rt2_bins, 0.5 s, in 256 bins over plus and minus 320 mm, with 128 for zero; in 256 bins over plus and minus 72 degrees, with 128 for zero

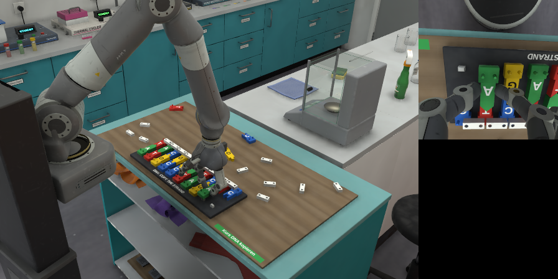R 423 -200 67, 1 6 -100, 18 98 6, 20, tips 0 -23 176, 30 111 167, 0 20 178, -30 112 167. Base. Camera -447 -903 945, 66 53 -53, 63 -78 0

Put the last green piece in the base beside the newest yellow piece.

0 127 128 125 127 128 129 246 128 128 128 128 128 128 128 128 128 128 128 128 128 128 128
